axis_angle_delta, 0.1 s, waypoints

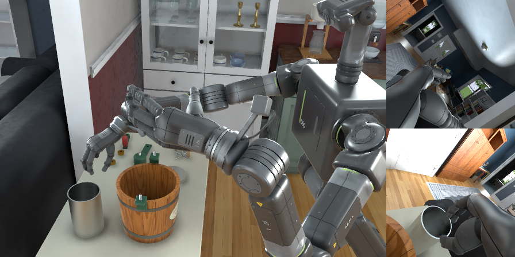R 714 -90 227, 22 14 -97, 82 51 26, 32, tips 15 22 124, 24 69 126, 6 70 125, -10 40 66, -21 39 60. L 504 303 679, 25 -96 16, -96 -27 -11, 96, tips 15 12 123, 21 -106 124, 4 -106 125, -13 -107 122, -28 -104 102. Base. Camera 517 924 964, -9 -86 -50, -100 9 4

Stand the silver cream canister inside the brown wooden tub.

right position: -0.1 0.1 -1.9; rotation: 0.27 -0.29 0.92 0.4; gripper: 2.9; thumb: 0.0 0.1 0.0; index: 0.0 0.0 -0.1; middle: 0.0 -0.1 0.0; ring: 0.0 0.0 -0.1; little: 0.0 0.0 -0.1
left position: 0.0 -0.1 0.0; rotation: 0.05 -0.27 0.96 0.1
base: 0.0 -0.1 0.0
